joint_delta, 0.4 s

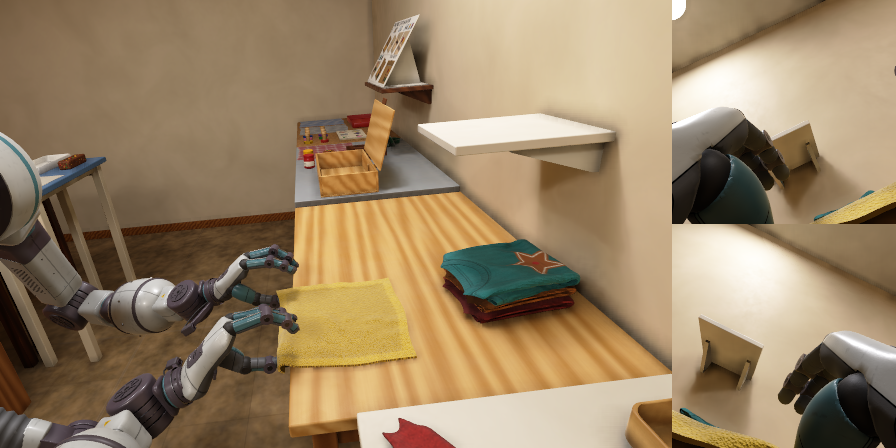R joints 78 43 -86 124 -69 -77 103, 675 -23 32, 95 16 -26, 26 0 97, 64, tips 21 16 153, 30 100 154, 6 100 154. L joints 24 27 -14 126 -92 -19 112, 673 177 28, 95 -18 -25, -26 0 -97, 64, tips 21 -16 153, 30 -100 155, 6 -100 155. Torso joints 288. Base. Camera 753 -588 493, 5 92 -40, 99 -9 -7

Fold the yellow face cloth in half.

R498500499498496500502486t501513499i500493499m500497499 L499502498498490496511486t501488499i500507499m500504499
